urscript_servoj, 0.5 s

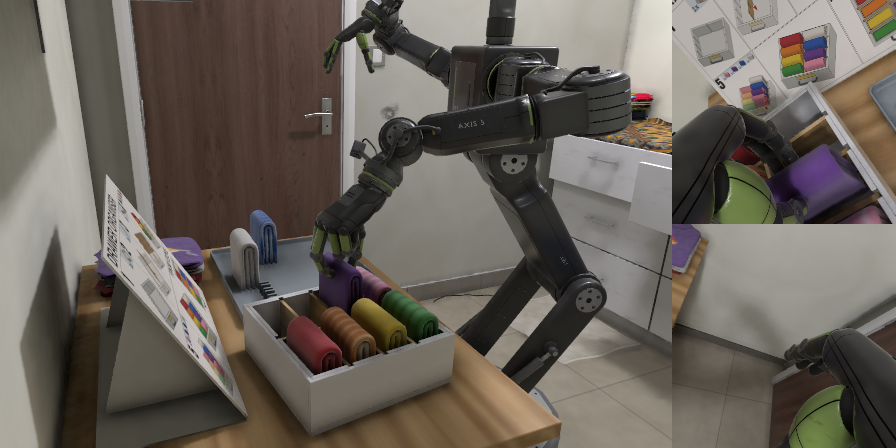R joints 119 56 -73 128 -87 101 -108, 364 -187 425, 0 0 -100, 100 0 0, 96, tips 15 -12 123, 21 106 124, 4 106 125, -13 107 122, -28 104 102. L joints 92 90 -105 102 59 -51 51, 445 523 146, -1 -1 -100, -90 -43 1, 26, tips 15 -25 124, 24 -67 125, 6 -67 125, -11 -43 56, -22 -42 51. Torso joints 453. Base. Camera 507 1311 488, -7 -94 -32, -100 7 0
servoj([2.0848, 0.9741, -1.2817, 2.2401, -1.5159, 1.7582, -1.8808]) # right
rq_move(0) # right
set_thumb([0.015, -0.012, 0.123]) # right
set_index([0.021, 0.106, 0.124]) # right
set_middle([0.004, 0.106, 0.125]) # right
set_ring([-0.013, 0.107, 0.122]) # right
set_little([-0.028, 0.104, 0.102]) # right
servoj([1.6064, 1.5657, -1.8264, 1.7840, 1.0357, -0.8910, 0.8849]) # left
rq_move(185) # left
set_thumb([0.015, -0.025, 0.124]) # left
set_index([0.024, -0.067, 0.125]) # left
set_middle([0.006, -0.067, 0.125]) # left
set_ring([-0.011, -0.043, 0.056]) # left
set_little([-0.022, -0.042, 0.051]) # left
set_torso([0.453])
set_base([0.000, 0.000, 0.0000])

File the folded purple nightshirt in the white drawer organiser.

servoj([2.0852, 0.9747, -1.2812, 2.2411, -1.5150, 1.7586, -1.8804]) # right
servoj([1.5231, 1.5346, -1.8731, 1.7517, 0.9570, -0.7821, 0.9761]) # left
rq_move(223) # left
set_thumb([0.016, -0.035, 0.122]) # left
set_index([0.023, -0.062, 0.124]) # left
set_middle([0.006, -0.062, 0.124]) # left
set_ring([-0.011, -0.043, 0.055]) # left
set_base([0.000, 0.000, 0.0002])
